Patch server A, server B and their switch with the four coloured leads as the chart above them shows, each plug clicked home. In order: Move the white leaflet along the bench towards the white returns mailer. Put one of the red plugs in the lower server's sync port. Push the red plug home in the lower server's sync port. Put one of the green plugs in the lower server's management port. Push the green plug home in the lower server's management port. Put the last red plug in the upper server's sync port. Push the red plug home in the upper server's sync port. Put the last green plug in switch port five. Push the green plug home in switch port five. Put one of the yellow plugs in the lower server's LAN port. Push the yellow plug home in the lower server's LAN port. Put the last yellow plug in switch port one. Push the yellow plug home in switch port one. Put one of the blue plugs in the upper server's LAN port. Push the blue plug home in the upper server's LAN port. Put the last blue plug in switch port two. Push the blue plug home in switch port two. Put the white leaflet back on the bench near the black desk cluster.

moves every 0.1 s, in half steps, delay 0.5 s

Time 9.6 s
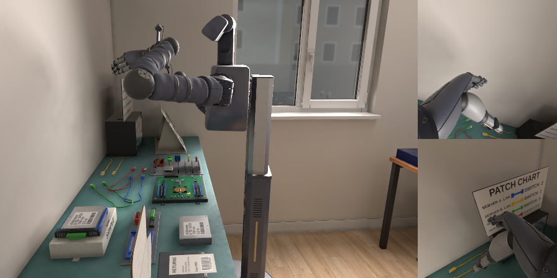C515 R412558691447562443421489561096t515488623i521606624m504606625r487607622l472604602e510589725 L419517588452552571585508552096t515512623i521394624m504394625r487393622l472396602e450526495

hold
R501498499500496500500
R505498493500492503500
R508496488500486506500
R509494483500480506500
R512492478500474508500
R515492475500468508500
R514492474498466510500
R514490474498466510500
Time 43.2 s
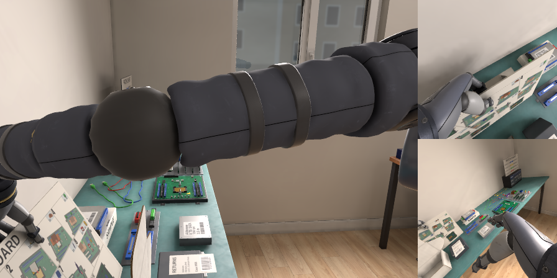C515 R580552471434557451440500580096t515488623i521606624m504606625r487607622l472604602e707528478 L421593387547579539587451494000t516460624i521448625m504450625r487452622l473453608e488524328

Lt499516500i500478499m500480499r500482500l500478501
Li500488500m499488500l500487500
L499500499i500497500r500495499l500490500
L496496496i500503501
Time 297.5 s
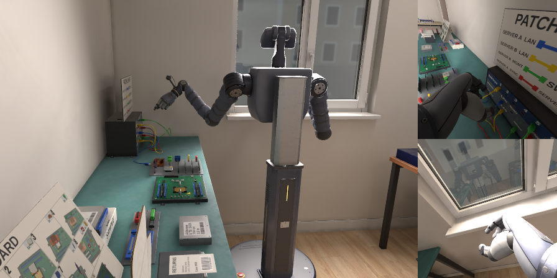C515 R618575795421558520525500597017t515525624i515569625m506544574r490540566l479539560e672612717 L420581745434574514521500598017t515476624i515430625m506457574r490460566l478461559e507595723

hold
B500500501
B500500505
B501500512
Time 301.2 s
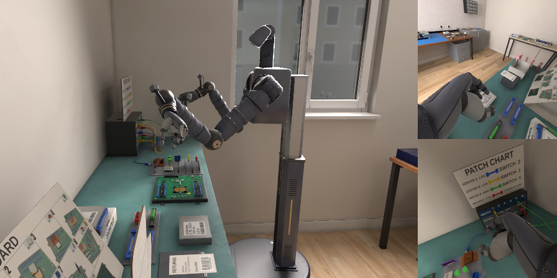C515 R457575714466558426409500541017t515525624i515569625m506544574r490540566l479539560e543612754 L473578511473574438408500540017t515476624i515430625m506457574r490460566l478461559e509594593

R500500503 B502500544
L500500503 B502500539
B502500533
L499500501 B502500527
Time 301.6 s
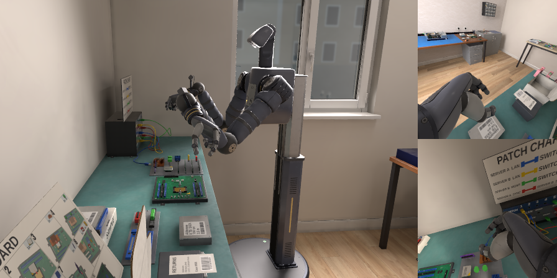C515 R449575688482558421403500523017t515525624i515569625m506544574r490540566l479539560e526612744 L504578492486574434402500522017t515476624i515430625m506457574r490460566l478461559e523594579

B501500522
B501500516
R501500504 L499498501 B501500509
B500500503
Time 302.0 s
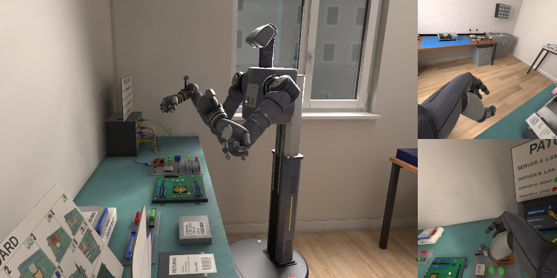C515 R446575667494558419400500508017t515525624i515569625m506544574r490540566l479539560e513612733 L530578482496574433400500507017t515476624i515430625m506457574r490460566l478461559e537594570

hold
hold
hold
hold
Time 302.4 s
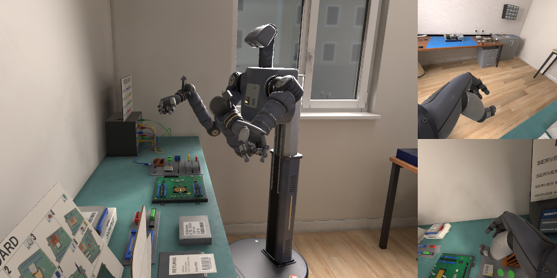C515 R446575658499558418400500502017t515525624i515569625m506544574r490540566l479539560e509612730 L540578479500574433400500501017t515476624i515430625m506457574r490460566l478461559e542594568

R493510504503496500500
R484522509503490500500
R472536514506484500500
R464546520508478500500
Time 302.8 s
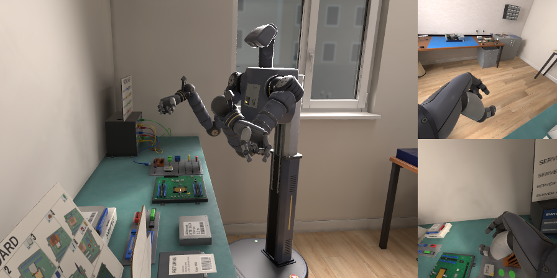C515 R446575659499558418400500501017t515525624i515569625m506544574r490540566l479539560e509612730 L540578479500574433400500500017t515476624i515430625m506457574r490460566l478461559e542594568

R457558524510472502500
R452564525511470503500
R449566525511470503500
R449566525511468503500
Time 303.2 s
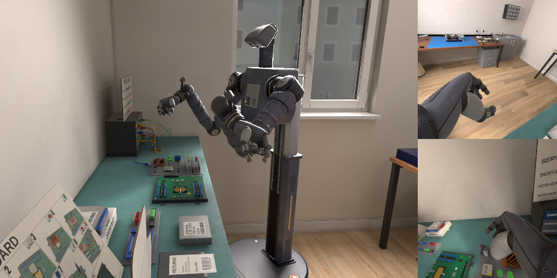C515 R444577659502559419400500498017t515525624i515569625m506544574r490540566l479539560e509612731 L540578479500574433400500500017t515476624i515430625m506457574r490460566l478461559e542594568

R451568526511468503500
R451568526511470506500e462480491
R451568523511470506500
R452568522511468506500
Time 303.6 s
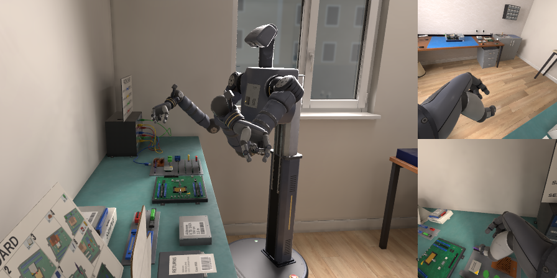C515 R435592665519566427403500475017t515525624i515569625m506544574r490540566l479539560e506607739 L540578479500574433400500500017t515476624i515430625m506457574r490460566l478461559e542594568

R455572519511468509500
R460576515511470509500
R474574505508478506500
R487568495504488504500
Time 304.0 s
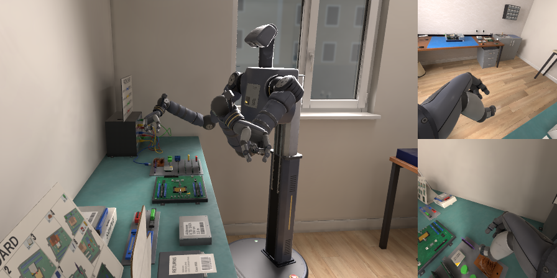C515 R424607671533572439412500453017t515525624i515569625m506544574r490540566l479539560e498602738 L540578479500574433400500500017t515476624i515430625m506457574r490460566l478461559e542594568

R498556489503494503500
R503542489
R505528490
R503518494
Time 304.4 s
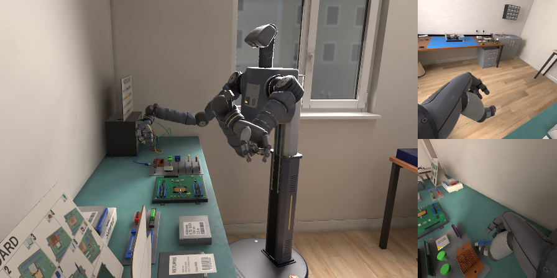C515 R415623676542577453425500434017t515525624i515569625m506544574r490540566l479539560e488596732 L540578479500574433400500500017t515476624i515430625m506457574r490460566l478461559e542594568

R500510497
R500506497
hold
hold
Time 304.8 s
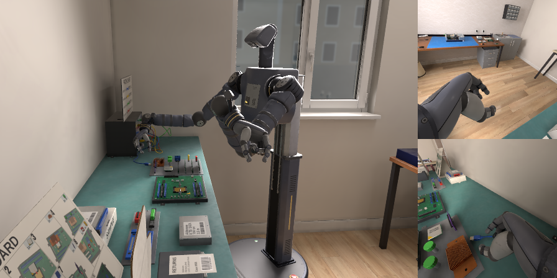C515 R415634674543579456428500430017t515525624i515569625m506544574r490540566l479539560e488597728 L540578479500574433400500500017t515476624i515430625m506457574r490460566l478461559e542594568

hold
R502502496
R503506489
R504508480
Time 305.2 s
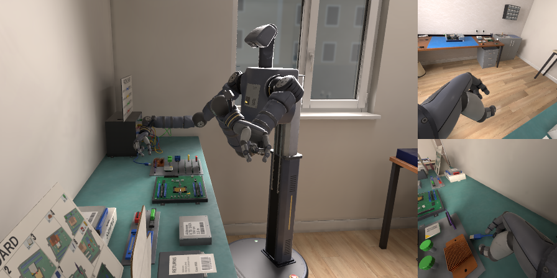C515 R415636673543579456428500431017t515525624i515569625m506544574r490540566l479539560e488598728 L540578479500574433400500500017t515476624i515430625m506457574r490460566l478461559e542594568

R504512475
R504516472
R504520472
R504522478
R502524487
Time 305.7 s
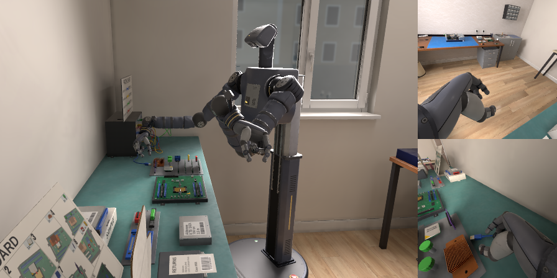C515 R416637671543579456428500431017t515525624i515569625m506544574r490540566l479539560e488598726 L540578479500574433400500500017t515476624i515430625m506457574r490460566l478461559e542594568

R500520494
R501516499
R500512500
R500508500
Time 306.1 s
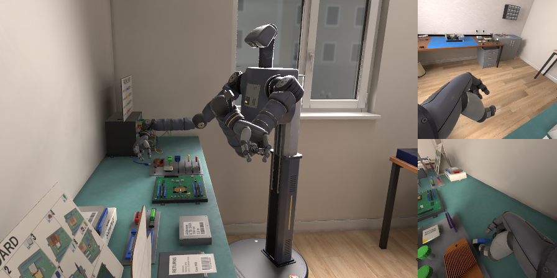C515 R416640666543579456428500431017t515525624i515569625m506544574r490540566l479539560e488599723 L540578479500574433400500500017t515476624i515430625m506457574r490460566l478461559e542594568

R500504500
hold
hold
Rt500503499i500495499
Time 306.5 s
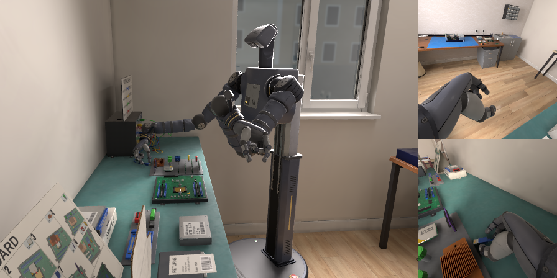C515 R417645664543579456428500431017t515525624i515569625m506544574r490540566l479539560e488600721 L540578479500574433400500500017t515476624i515430625m506457574r490460566l478461559e542594568

Rt500509498i501489497m500500497r500500497l500500498
Rt501514497i502485496l501500497
Rt501516496i502485496m500500497r500500497
Rt501514496i502488496m500500497r500500497l501501497
Rt501514496i502486496m500500497r500500497
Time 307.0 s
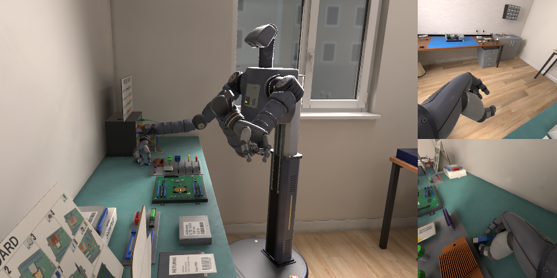C515 R417646664543579456428500431017t515525624i515569625m506544574r490540566l479539560e488600721 L540578479500574433400500500017t515476624i515430625m506457574r490460566l478461559e542594568

Rt501515495i502485495m500500497r500500497l500500498
Rt501517494i502484494m500500497r500500497l500500498
Rt501519493i503483493m500500497l500500498
Ri503482493m500500497r500501497l500501498
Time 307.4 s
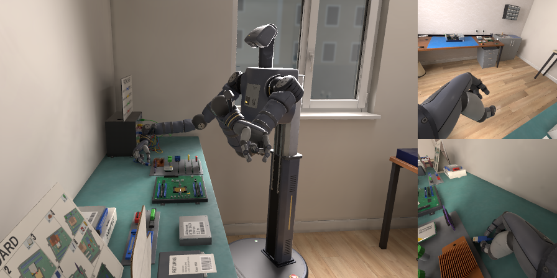C515 R417646664543579456428500431003t516533622i516559623m507544571r490540563l479539557e488600721 L540578479500574433400500500017t515476624i515430625m506457574r490460566l478461559e542594568

Rt502520493i504481493m500500497l500501498
Rt502521492i504480492
Rt502523492i503479491m500501498r499501499l500501499
Rt503523491i498478489l500501499
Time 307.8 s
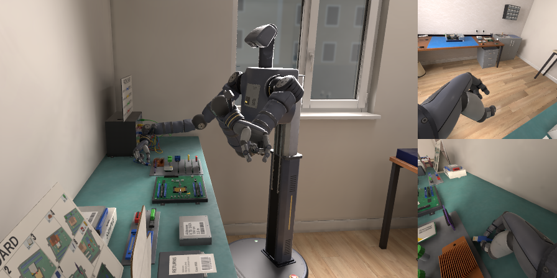C515 R417646664543579456428500431002t516534623i516558624m507544567r490540559l479540554e488600721 L540578479500574433400500500017t515476624i515430625m506457574r490460566l478461559e542594568

Rt507522491i495478489r500501499
Rt509525489i498474487r500502499
Rt511528487i503471485
hold
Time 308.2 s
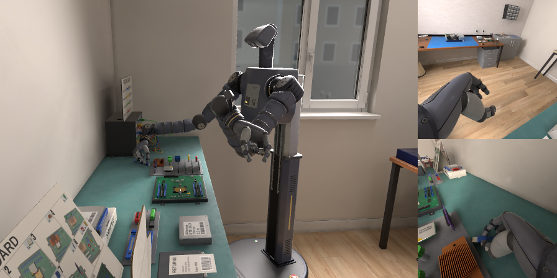C515 R416646664543579456428500431000t513537622i526556624m507544563r490541557l478541552e488600721 L540578479500574433400500500017t515476624i515430625m506457574r490460566l478461559e542594568

hold
hold
hold
hold
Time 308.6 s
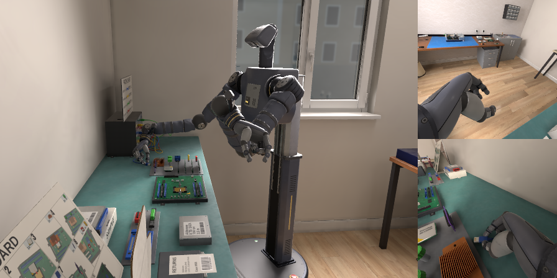C515 R416646664543579456428500431001t513536623i517558625m507545563r490543556l478542551e488600721 L540578479500574433400500500017t515476624i515430625m506457574r490460566l478461559e542594568

hold
Rt503522491i503480491
Rt501506498i501494498
Rt500499500i500501500
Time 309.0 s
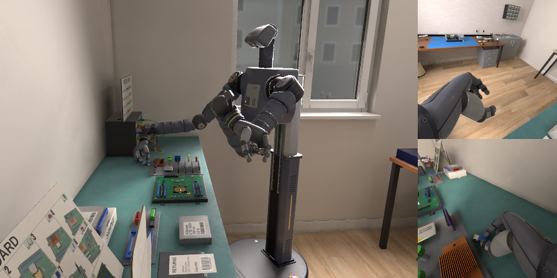C515 R417646664543579456428500431001t517535623i516558624m507545562r490543556l478542551e488600721 L540578479500574433400500500017t515476624i515430625m506457574r490460566l478461559e542594568

Rt500498500i500502500
Rt501497500i500503500
Rt501496500i500504500
hold
Rt499497500m500500502r500499502l500499501
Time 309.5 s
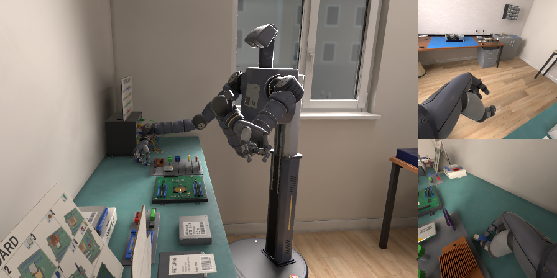C515 R417646664543579456428500431002t517535623i516558624m507545562r490543556l478542551e488600721 L540578479500574433400500500017t515476624i515430625m506457574r490460566l478461559e542594568

Ri499502500m500499506r500498504l500499504
Rt498498501r500497505l500499503
R500500500499498501500i499502501r500499506l501499505
R499500501496496498500m500498504l500500503
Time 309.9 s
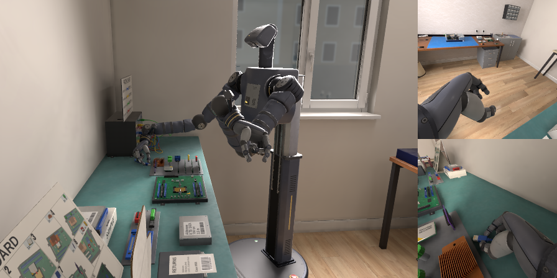C515 R417646664543579456428500431007t517531624i516562625m507545563r490543556l478542551e488600721 L540578479500574433400500500017t515476624i515430625m506457574r490460566l478461559e542594568

R499500501495494494500m500498504r500500504l500500503
R497500500495492491500l500500502
R497500500493492493500m499500502
R497500500495492494500m499501501r500500501
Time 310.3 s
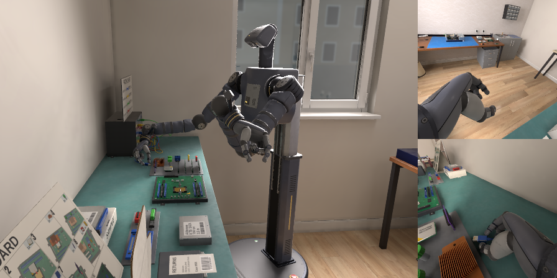C515 R417646664543579456428500431012t516528624i515565625m507544568r490540560l478540554e488600721 L540578479500574433400500500017t515476624i515430625m506457574r490460566l478461559e542594568

R499500501495494494500
R500500500m500501501l501499501
R500502500499498499500m500501502
hold
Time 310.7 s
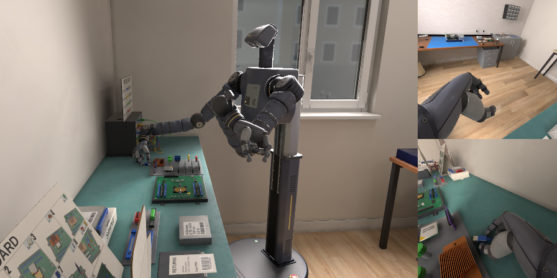C515 R416646664548575455432500427012t515527625i515566626m507542572r490540565l478540558e483595718 L540578479500574433400500500017t515476624i515430625m506457574r490460566l478461559e542594568

hold
hold
R501498499503492503500
R502498496504484504500
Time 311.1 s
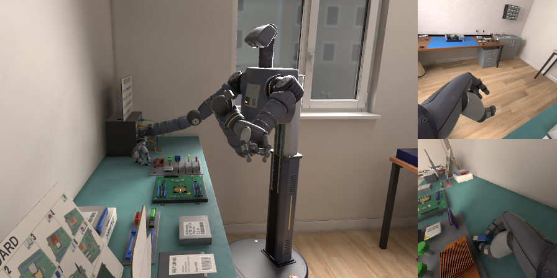C515 R416646664552572454434500425012t515527625i515566626m506543573r490540566l479539559e480592715 L540578479500574433400500500017t515476624i515430625m506457574r490460566l478461559e542594568

R500498494504482507500
R500502500500500500500
hold
hold
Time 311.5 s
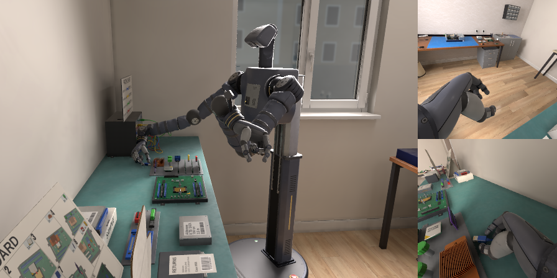C515 R416646664553572454435500424013t515527625i515566626m506543574r490540566l479539559e480591715 L540578479500574433400500500017t515476624i515430625m506457574r490460566l478461559e542594568

hold
hold
R499498501504502504500
R500498500508502509500
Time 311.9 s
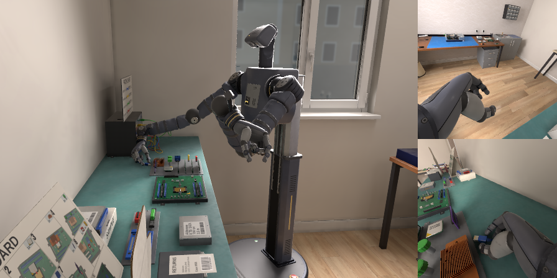C515 R417646664553573457437500422012t515528625i515566626m506543574r490540566l479539559e479590714 L540578479500574433400500500017t515476624i515430625m506457574r490460566l478461559e542594568

R503498497509502510500
R502500496508502512500
hold
hold
R500500500
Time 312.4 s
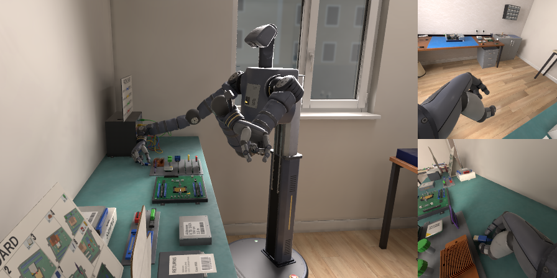C515 R416646664551575458437500423012t515527625i515566626m506543574r490540566l479539559e481593716 L540578479500574433400500500017t515476624i515430625m506457574r490460566l478461559e542594568

hold
hold
Rt499505500i500494500
Rt499506500
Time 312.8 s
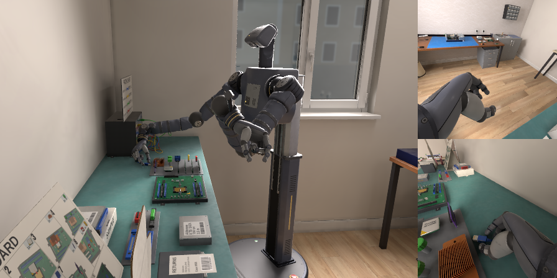C515 R416646664546580461436500423013t516527625i515566626m506543574r490540566l479539559e483595718 L540578479500574433400500500017t515476624i515430625m506457574r490460566l478461559e542594568

Ri501493500
Rt500506500i501493500
Rt500506500i501493500
Rt499503499i500497499
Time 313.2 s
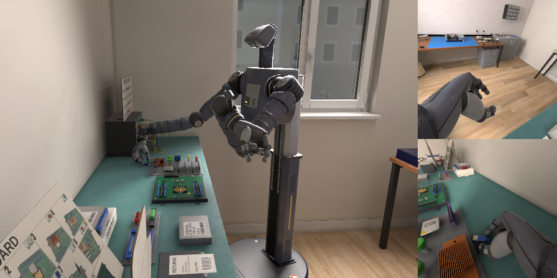C515 R416646664546580461436500423012t516527625i515566626m506543574r490540566l479539559e483596718 L540578479500574433400500500017t515476624i515430625m506457574r490460566l478461559e542594568

Rt500514495i502486494m500500499r500500499l500500499
Rt502526489i505475488m500500497r500500497l500500497
Rt502522491i504479491l501500497
Rt501517494i502485494m500500497r500500497
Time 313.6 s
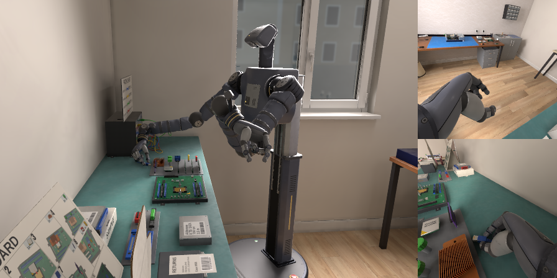C515 R416646664546580461436500423004t516532625i516559626m506543574r490540566l479539559e483596718 L540578479500574433400500500017t515476624i515430625m506457574r490460566l478461559e542594568

Ri503485494m500500497r500500497l501501498
Rt501516495m500500497l500500498
Rm500500497r500500497l500500498
Rm500500497r500500497l500500498
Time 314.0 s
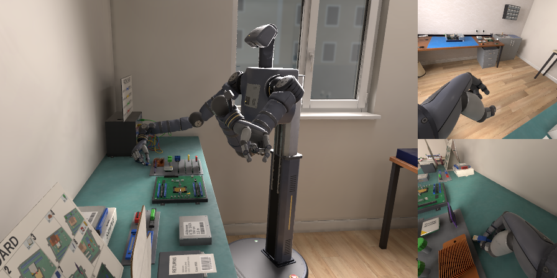C515 R416646664546580461436500423001t515534625i516557625m506543572r490540564l479539557e483596718 L540578479500574433400500500017t515476624i515430625m506457574r490460566l478461559e542594568

hold
Rm500500497r500501498l500501498
hold
Rt502516495m500500497r500501498
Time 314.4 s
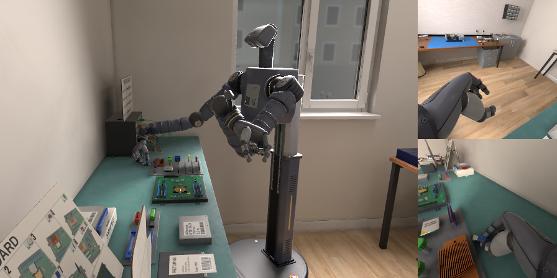C515 R416646664546580461436500423002t515534624i517557626m506544569r490540561l479539555e483596718 L540578479500574433400500500017t515476624i515430625m506457574r490460566l478461559e542594568

hold
Rm500501498r499501499l500501499
hold
R501498501
R504484502r500502499
R507468505500502500500
R512450510500508500500
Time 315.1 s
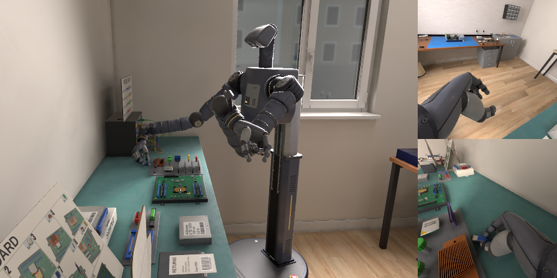C515 R416646664546580461436500423002t516533624i517557626m506544563r490541557l479541552e483596718 L540578479500574433400500500017t515476624i515430625m506457574r490460566l478461559e542594568

R518436516500516500500
R519436523500526500500
R519444529500532500500t503520493i502482493
R520450533500534500500t503523491i503479490
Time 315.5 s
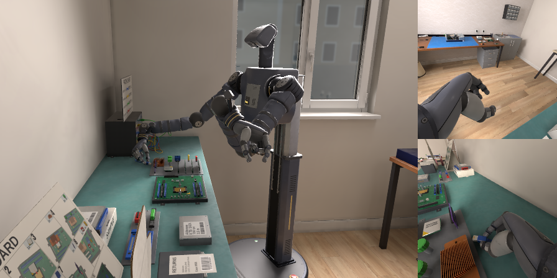C515 R417643664546580461436500424003t516533624i517557626m506545563r490543556l478541551e485597720 L540578479500574433400500500017t515476624i515430625m506457574r490460566l478461559e542594568

R520452533499536499500t504526489i504476488
R520452536499536499500t504529487i506473486
R518454538499536499500t504527489i505474488
R520456539500536500500t503528488i505473487
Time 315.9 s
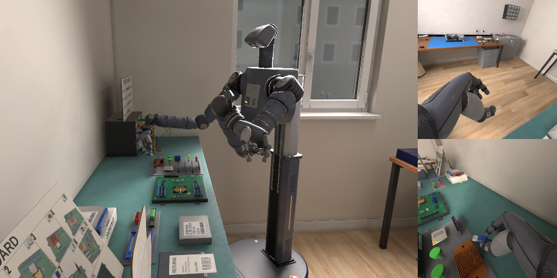C515 R420631668539580455425500434003t516533624i517557626m506545563r490543556l478541551e491601728 L540578479500574433400500500017t515476624i515430625m506457574r490460566l478461559e542594568

R518458540500534500500t503531486i506470485
R518460540500534500500t504533484i507469483
R518460540499536499500t503530487i505471485
R518460540499536499500t503531486i506470484
